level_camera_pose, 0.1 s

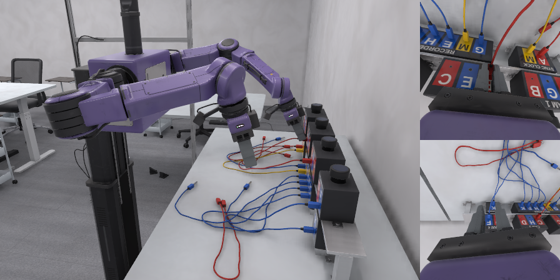R 92 329 705, 29 96 1, -4 0 100, 26. L 349 439 1140, 44 89 -9, 21 -1 98, 13. Base. Camera 1446, -1 37 93, 100 1 0
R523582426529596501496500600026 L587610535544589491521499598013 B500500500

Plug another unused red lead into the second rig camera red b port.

R524583426528596502496499600026 L587611535544589491522499598000
